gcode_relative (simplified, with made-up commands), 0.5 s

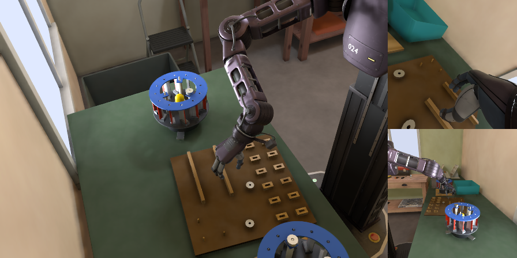R 536 -35 976, 0 0 -100, 100 -9 0, 44, tips 12 11 104, 20 68 105, 5 68 105, -8 34 55, -18 33 50. Base. Camera 890 504 1853, -29 -62 -73, -86 51 -9

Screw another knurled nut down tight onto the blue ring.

G91 G1 X18.2 Y107.3 Z-39.2 A-0.1 B0.2 C8.3 S44.3
